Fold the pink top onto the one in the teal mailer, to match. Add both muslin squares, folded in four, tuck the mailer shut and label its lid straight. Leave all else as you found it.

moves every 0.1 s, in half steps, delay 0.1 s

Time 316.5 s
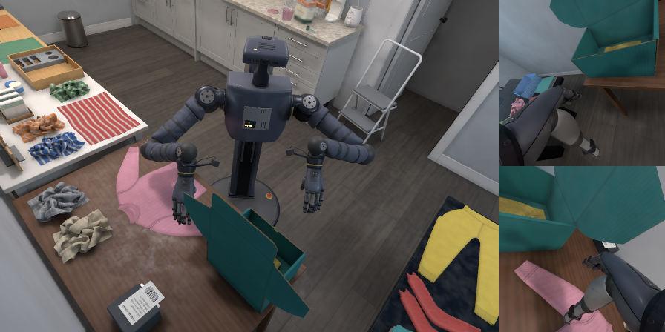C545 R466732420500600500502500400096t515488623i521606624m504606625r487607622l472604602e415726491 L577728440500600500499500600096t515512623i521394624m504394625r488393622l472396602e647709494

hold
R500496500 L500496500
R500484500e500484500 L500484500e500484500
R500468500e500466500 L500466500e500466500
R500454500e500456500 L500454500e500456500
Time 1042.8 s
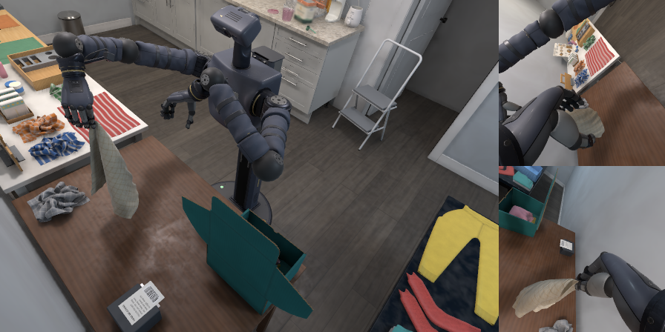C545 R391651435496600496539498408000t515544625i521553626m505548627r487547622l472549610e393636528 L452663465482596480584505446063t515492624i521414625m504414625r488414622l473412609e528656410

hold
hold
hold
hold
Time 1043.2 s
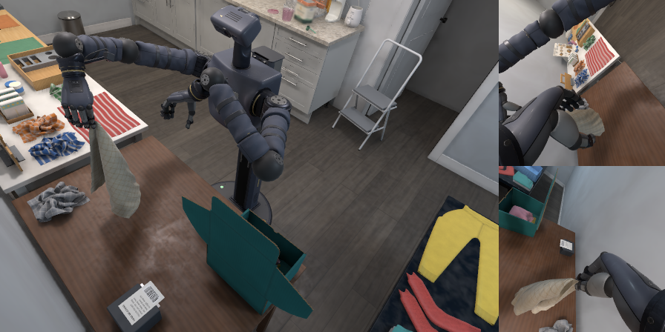C545 R391651435496600496539498408000t515544625i521553626m505548627r487547622l472549610e393636528 L452663465482596480584505446063t515492624i521414625m504414625r488414622l473412609e528656410

hold
hold
hold
hold
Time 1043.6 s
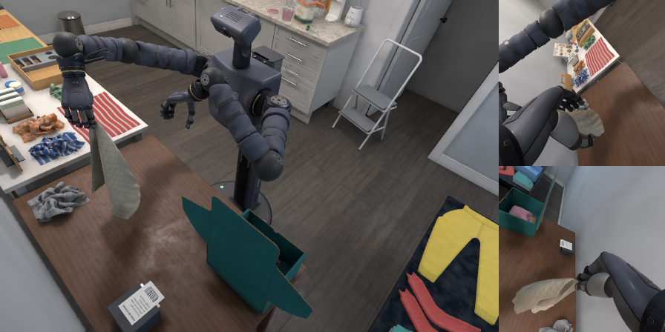C545 R391651435496600496539498408000t515544625i521553626m505548627r487547622l472549610e393636528 L452663465482596480584505446063t515492624i521414625m504414625r488414622l473412609e528656410

hold
hold
hold
R500492500488502495500
R500482500478502491500
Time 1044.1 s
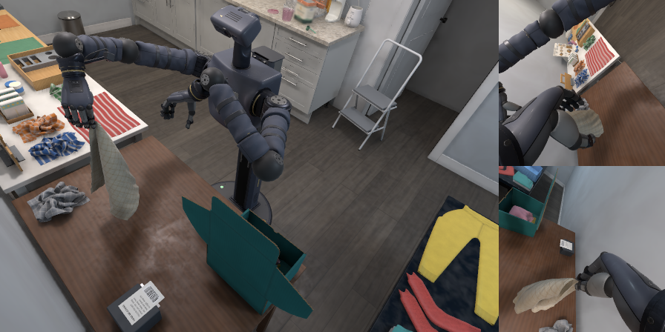C545 R392650434498600493538494408000t515544625i521552626m505548627r487547622l472549610e392637529 L452663465482596480584505446063t515492624i521414625m504414625r488414622l473412609e528656410

R496478502474504488500
R496480502473504487500
R498480501471504488500
R497480499472504489500
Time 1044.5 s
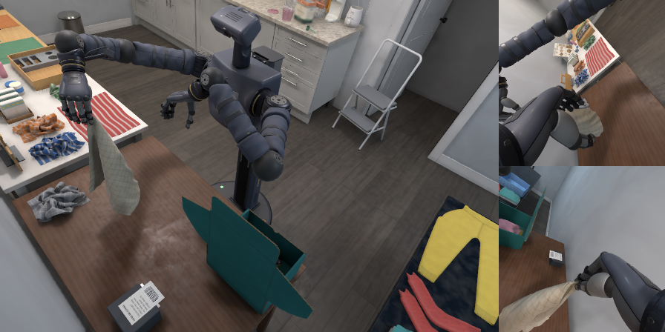C545 R391646434505597475535475410000t515544625i521552626m505548626r487547622l472549610e388640535 L452663465482596480584505446063t515492624i521414625m504414625r488414622l473412609e528656410

R497480499472504489500
R498480501473502487500
R498480501473502487500
R497480499472504489500
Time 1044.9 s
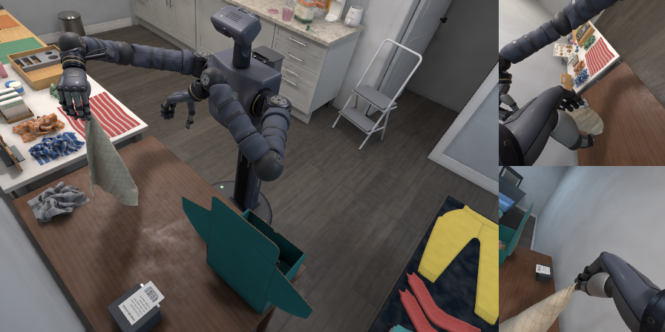C545 R391641433512589456530454416000t515543625i521552626m505547626r487547622l472549610e383646542 L452663465482596480584505446063t515492624i521414625m504414625r488414622l473412609e528656410

R500482500472504489500
R500482500473504487500e488540517
R499482498473502487500
R499484498475502490500
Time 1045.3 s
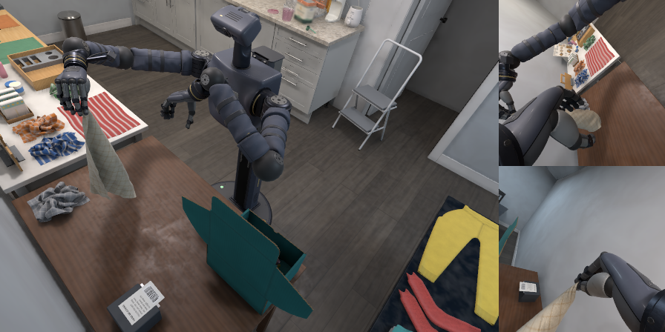C545 R391636432518575436522434428000t515543625i521552626m505547626r487547622l472549610e380656547 L452663465482596480584505446063t515492624i521414625m504414625r488414622l473412609e528656410

R500490500484502495500
R500496500
R502498499499500498500
R502500499
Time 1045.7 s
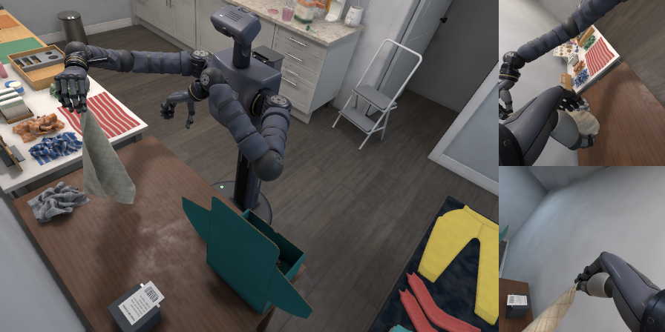C545 R391634432520570431519428433000t515543625i521552626m505547626r487547622l472549610e379658549 L452663465482596480584505446063t515492624i521414625m504414625r488414622l473412609e528656410

hold
hold
hold
hold
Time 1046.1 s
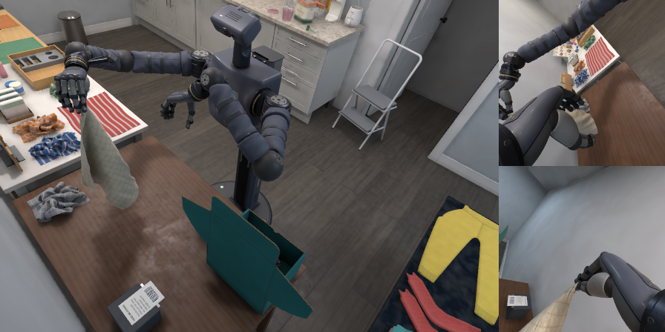C545 R391635432520570431519428433000t515543625i521552626m505547626r487547622l472549610e379658549 L452663465482596480584505446063t515492624i521414625m504414625r488414622l473412609e528656410

hold
hold
hold
hold
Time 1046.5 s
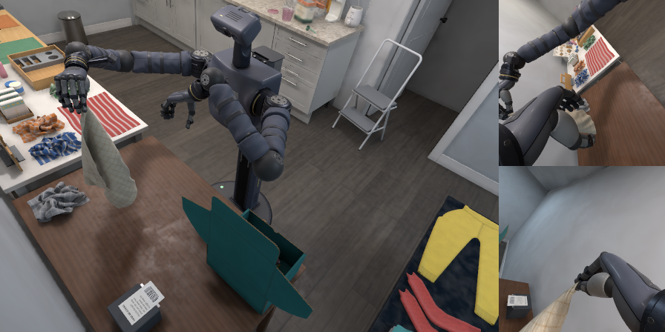C545 R391635432520570431519428433000t515543625i521552626m505547626r487547622l472549610e379658549 L452663465482596480584505446063t515492624i521414625m504414625r488414622l473412609e528656410

hold
hold
hold
hold
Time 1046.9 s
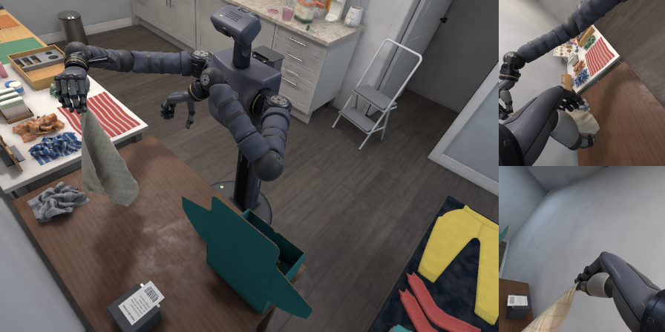C545 R391635432520570431519428433000t515543625i521552626m505547626r487547622l472549610e379658549 L452663465482596480584505446063t515492624i521414625m504414625r488414622l473412609e528656410

hold
hold
hold
hold
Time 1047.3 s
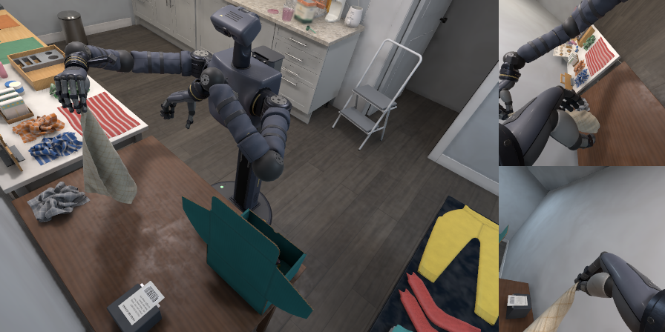C545 R391635432520570431519428433000t515543625i521552626m505547626r487547622l472549610e379658549 L452663465482596480584505446063t515492624i521414625m504414625r488414622l473412609e528656410

hold
hold
hold
hold
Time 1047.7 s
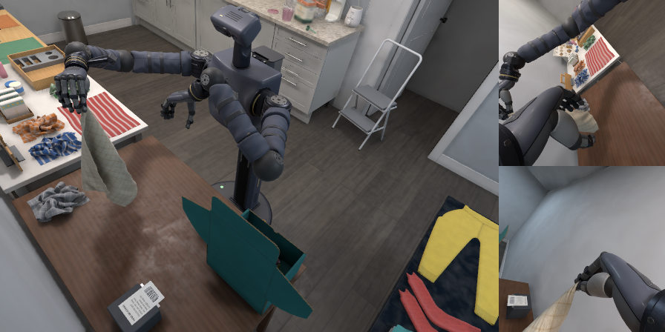C545 R391635432520570431519428433000t515543625i521552626m505547626r487547622l472549610e379658549 L452663465482596480584505446063t515492624i521414625m504414625r488414622l473412609e528656410

hold
hold
hold
hold
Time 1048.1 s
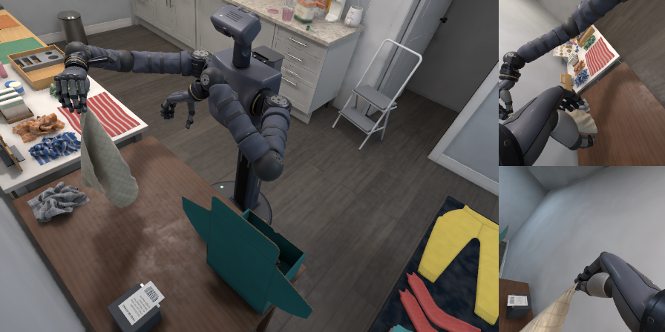C545 R391635432520570431519428433000t515543625i521552626m505547626r487547622l472549610e379658549 L452663465482596480584505446063t515492624i521414625m504414625r488414622l473412609e528656410

hold
hold
hold
hold
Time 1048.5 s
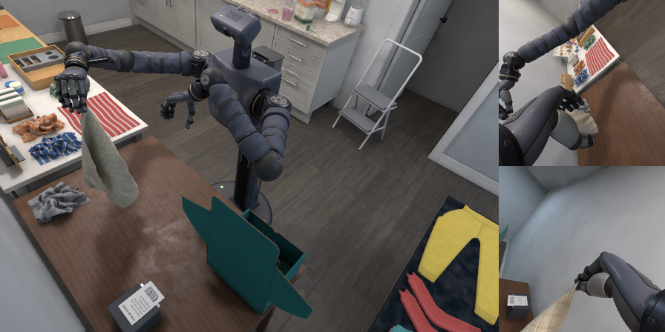C545 R391635432520570431519428433000t515543625i521552626m505547626r487547622l472549610e379658549 L452663465482596480584505446063t515492624i521414625m504414625r488414622l473412609e528656410

hold
hold
hold
hold
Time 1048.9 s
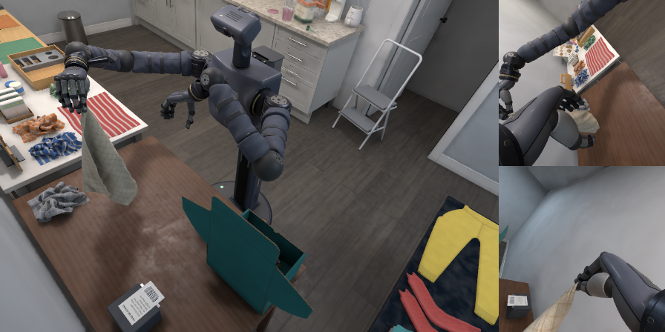C545 R391635432520570431519428433000t515543625i521552626m505547626r487547622l472549610e379658549 L452663465482596480584505446063t515492624i521414625m504414625r488414622l473412609e528656410

hold
hold
hold
hold
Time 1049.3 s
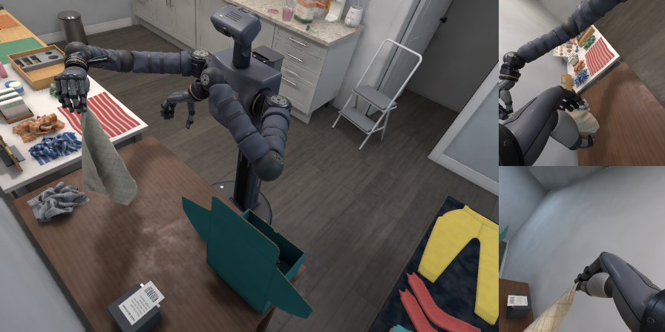C545 R391635432520570431519428433000t515543625i521552626m505547626r487547622l472549610e379658549 L452663465482596480584505446063t515492624i521414625m504414625r488414622l473412609e528656410

hold
hold
hold
hold
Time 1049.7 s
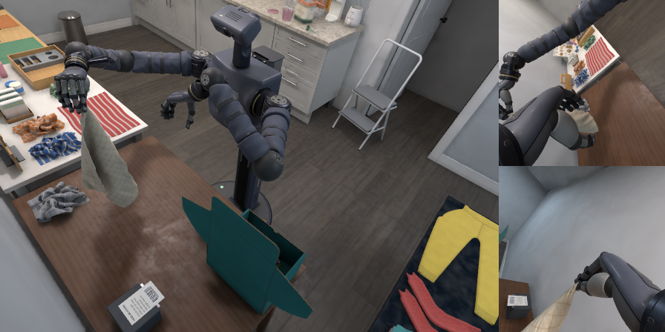C545 R391635432520570431519428433000t515543625i521552626m505547626r487547622l472549610e379658549 L452663465482596480584505446063t515492624i521414625m504414625r488414622l473412609e528656410

R503498501
R507494501498498501500
R513490500498494501500e501488502
R521484501499492498500e502480504
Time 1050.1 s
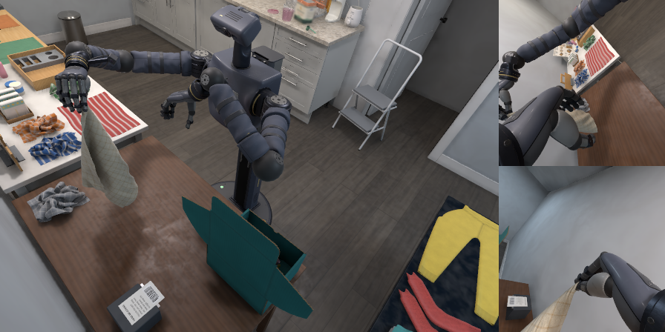C545 R393634432521569431521428434000t515543625i521552626m505547626r487547622l472549610e379657549 L452663465482596480584505446063t515492624i521414625m504414625r488414622l473412609e528656410

R528478502499492498500e502472504
R535474503497490499500e503466501
R538468503496488500500e504458504
R536468504497490499500e506450508
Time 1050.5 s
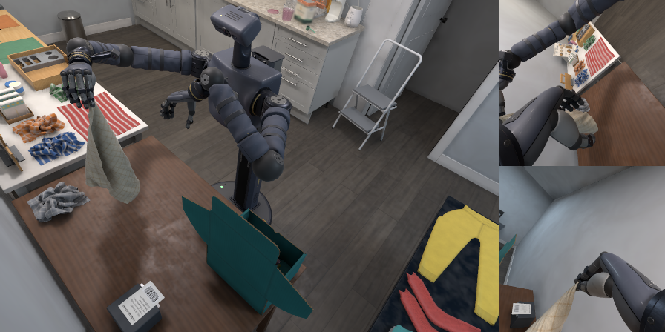C545 R400628432527568432525427437000t515543625i521552626m505547626r487547622l472549610e380650549 L452663465482596480584505446063t515492624i521414625m504414625r488414622l473412609e528656410

R535464503496492497500e509442509
R532466502496494497500e513438516
R526468503495498498500e514436520
R517470503495504498500e518434522
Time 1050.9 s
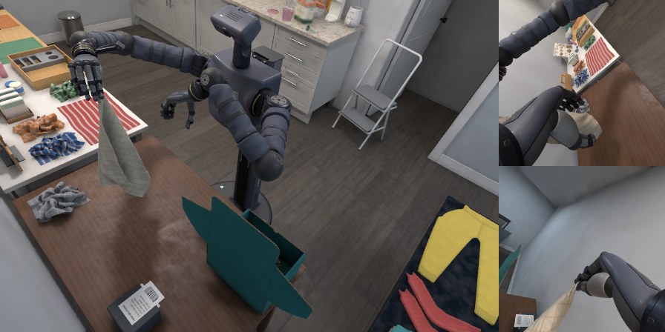C545 R407621432530566431527425440000t515543625i521551626m505547626r487547622l472549610e383637553 L452663465482596480584505446063t515492624i521414625m504414625r488414622l473412609e528656410

R509476500496508497500e522434520
R501482497496510497500e524438521
R496488496495514498500e526442520
R489494496495516498500e523450520
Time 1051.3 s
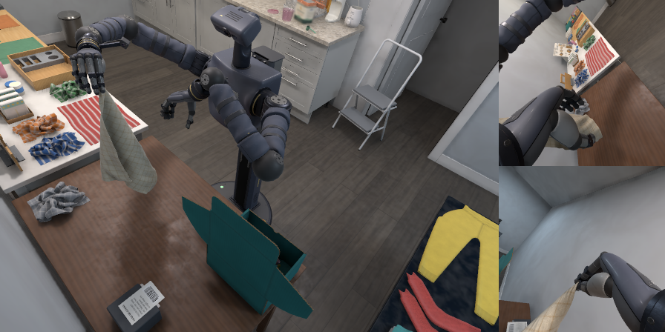C545 R407617432527563427522423441000t515543625i521551626m505547626r487547622l472549610e386626556 L452663465482596480584505446063t515492624i521414625m504414625r488414622l473412609e528656410

R485502496497518499500e522458516
R480508496497518499500e518468513
R478514496496520497500e513480512
R473520496495520498500e503494510
